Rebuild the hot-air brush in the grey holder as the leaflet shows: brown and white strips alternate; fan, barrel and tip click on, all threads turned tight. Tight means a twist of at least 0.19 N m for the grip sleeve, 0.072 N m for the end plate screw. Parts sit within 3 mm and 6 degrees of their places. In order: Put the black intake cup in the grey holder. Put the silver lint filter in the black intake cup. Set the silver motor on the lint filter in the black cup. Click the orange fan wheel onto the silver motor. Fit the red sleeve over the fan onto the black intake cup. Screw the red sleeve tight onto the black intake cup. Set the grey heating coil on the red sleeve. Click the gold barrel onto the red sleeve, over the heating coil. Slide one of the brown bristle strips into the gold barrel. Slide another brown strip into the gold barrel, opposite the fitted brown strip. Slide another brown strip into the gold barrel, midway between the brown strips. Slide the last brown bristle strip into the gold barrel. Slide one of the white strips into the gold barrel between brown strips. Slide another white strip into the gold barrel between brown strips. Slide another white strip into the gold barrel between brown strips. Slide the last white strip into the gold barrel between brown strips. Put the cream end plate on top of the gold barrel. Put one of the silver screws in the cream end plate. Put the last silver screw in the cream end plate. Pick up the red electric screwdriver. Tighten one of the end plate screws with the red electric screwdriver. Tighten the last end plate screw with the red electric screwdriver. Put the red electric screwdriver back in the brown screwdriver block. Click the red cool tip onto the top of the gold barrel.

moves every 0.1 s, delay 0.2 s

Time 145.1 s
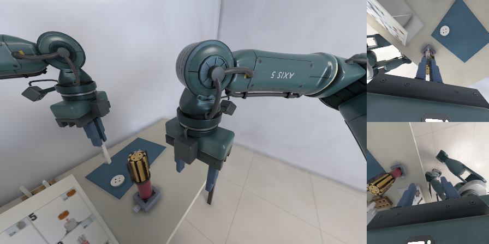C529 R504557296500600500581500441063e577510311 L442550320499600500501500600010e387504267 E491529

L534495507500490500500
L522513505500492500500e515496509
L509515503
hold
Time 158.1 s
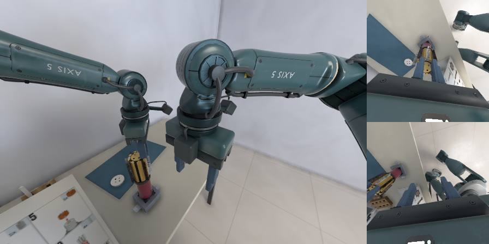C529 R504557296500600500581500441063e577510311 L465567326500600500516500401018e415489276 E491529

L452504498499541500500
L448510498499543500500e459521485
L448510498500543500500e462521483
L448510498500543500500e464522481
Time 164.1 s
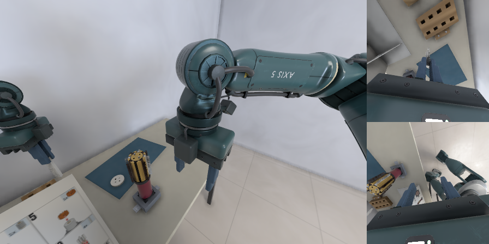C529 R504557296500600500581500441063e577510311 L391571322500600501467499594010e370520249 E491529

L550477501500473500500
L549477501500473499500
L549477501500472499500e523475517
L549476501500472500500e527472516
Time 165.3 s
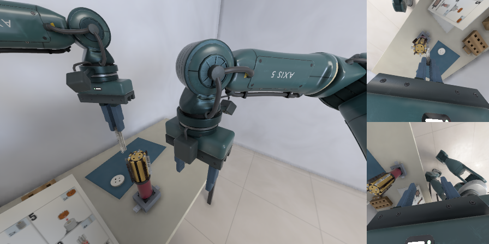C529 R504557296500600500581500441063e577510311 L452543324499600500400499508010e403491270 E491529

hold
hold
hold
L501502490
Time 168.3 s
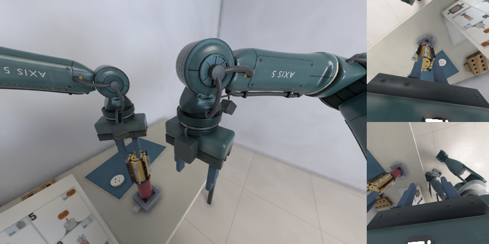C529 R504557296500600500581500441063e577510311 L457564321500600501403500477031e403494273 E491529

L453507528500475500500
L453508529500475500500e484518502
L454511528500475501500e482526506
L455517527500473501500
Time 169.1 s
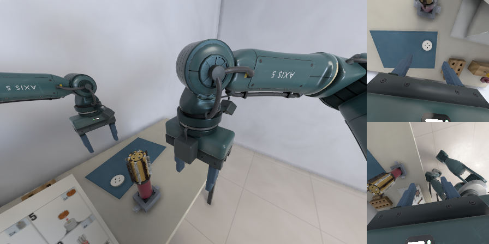C529 R504557296500600500581500441063e577510311 L422574342501600499444500417076e391507274 E491529

L501556500500476500500e496527510
L501556500500476499500e497529510
L500556500500476500500e498531509
L501554500500477500500
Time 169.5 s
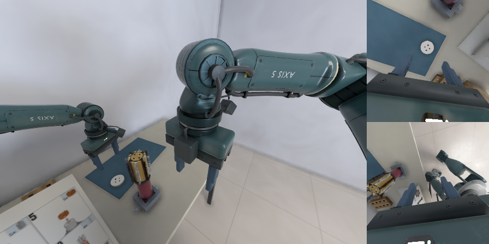C529 R504557296500600500581500441063e577510311 L420597343500600500478500402076e389519278 E491529

L501547500500480500500
L501537500501484500500
L500521500501491500500
hold
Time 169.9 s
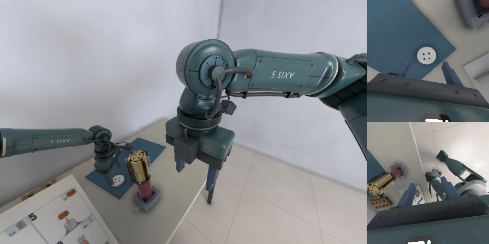C529 R504557296500600500581500441063e577510311 L420619343500600499509499400076e389530282 E491529

hold
hold
hold
L498506501
L497512502
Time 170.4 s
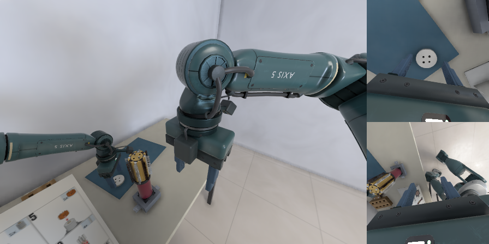C529 R504557296500600500581500441063e577510311 L420622343500600500514500401076e390533283 E491529

L498515502
L499513501
Le499508500
L500503500
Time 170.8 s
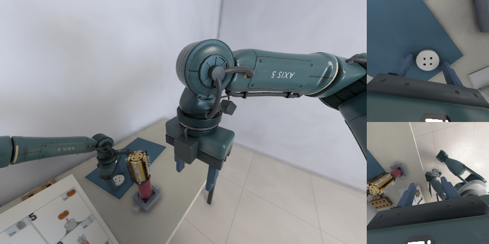C529 R504557296500600500581500441063e577510311 L419626343500600500514500401076e390535284 E491529

hold
L500500500500500500477
hold
hold
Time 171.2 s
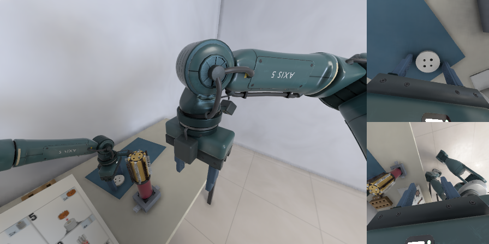C529 R504557296500600500581500441063e577510311 L419628343500600500514500401076e390537284 E491529

hold
hold
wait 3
L500495500
L501486500
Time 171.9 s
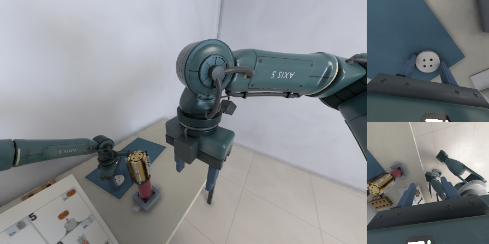C529 R504557296500600500581500441063e577510311 L419628343500600500514500401057e390537284 E491529

L508470499500501500500
L515456498500503500500
L520447497500505500500
L521446497499505500500
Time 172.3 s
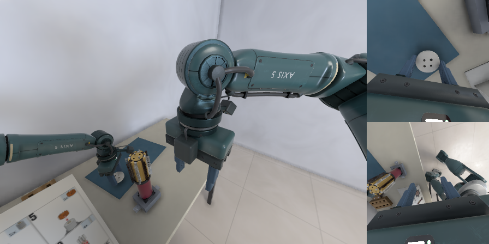C529 R504557296500600500581500441063e578510311 L420622343500600500514500401057e390534283 E491529

L521447497499505500500
L521447497500505500500e508472498
L520447497500505500500
L520447497500505501500
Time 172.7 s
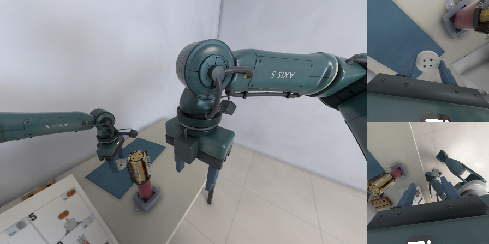C529 R504557296500600500581500441063e577510311 L430597342500600500506500400057e390524281 E491529

L522448496499505501500
L525450495500504500500
L532456490500504500500
L538464485500504500500
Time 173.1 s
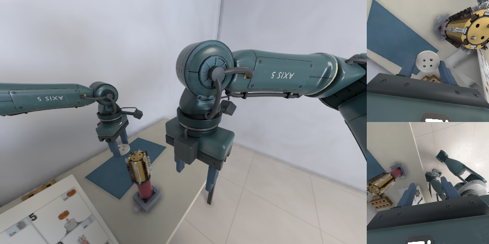C529 R504558296500600500581500441063e577510311 L439575341500600500499500400057e394513280 E491529

L545475480499505500500
L546485478499504500500
L539501481500504500500
L529514486500503499500
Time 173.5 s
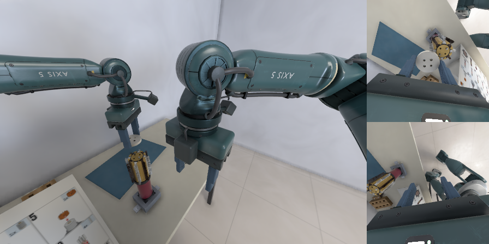C529 R504558296500600500581500441063e577510311 L456561334500600500492500400057e402505281 E491529

L515514493500502499500
L505506497
hold
hold
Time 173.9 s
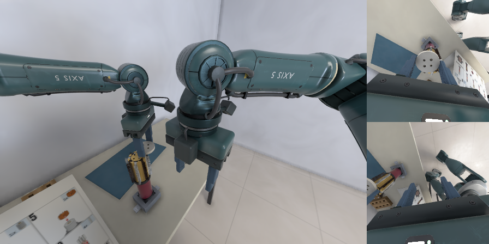C529 R504558296500600500581500441063e577510311 L467565329500600500489500401057e407504284 E491529

L492501497
L485502493e488497490
L482502491e485498488
L484502492
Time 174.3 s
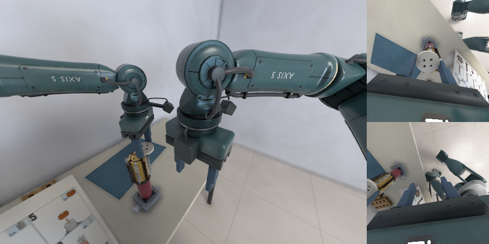C529 R504558296500600500581500441063e577510311 L465565328500600500489500401057e406504283 E491529

L490504495
L496506498
L500507500
L501507500
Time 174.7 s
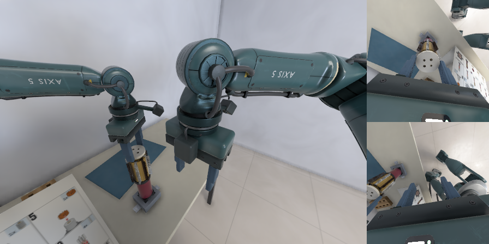C529 R504557296500600500581500441063e578510311 L460566325500600500489500401057e400503279 E491529

L500504500
hold
hold
hold
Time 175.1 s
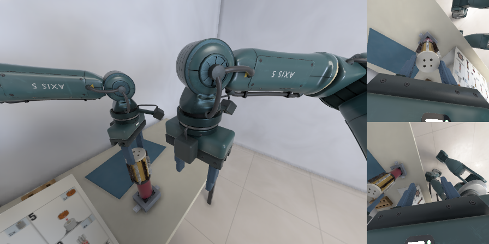C529 R504557296500600500581500441063e578510311 L460568325500600500489500401057e400504280 E491529

L500501500
L500502500500500500511
L500502500
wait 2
L500499500
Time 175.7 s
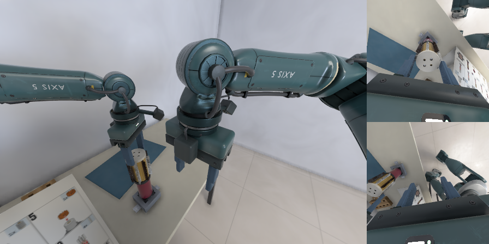C529 R504557296500600500581500441063e577510311 L459569325500600500489500401066e400505280 E491529

L500493500
L498486500500501500460
L487486502500508500460
L473491504500516500460
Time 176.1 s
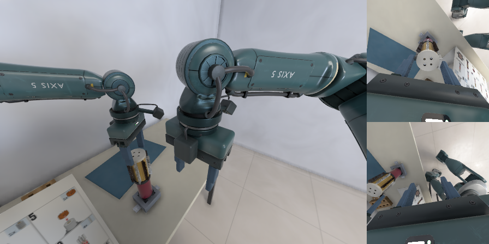C529 R504557296500600500581500441063e577510311 L459567325500600500489500401067e400504280 E491529

L460504505500522500465
L454515505500525500500
L451522505500527500500
L450522506500527500500
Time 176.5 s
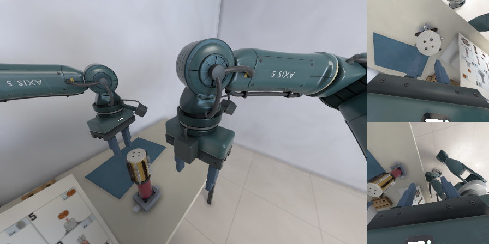C529 R504557296500600500581500441063e577510311 L447566327500600500465500406031e394506276 E491529

L451522506500526501500
L451522506500526501500e480516483
L451522506500527500500
L451522506500527500500
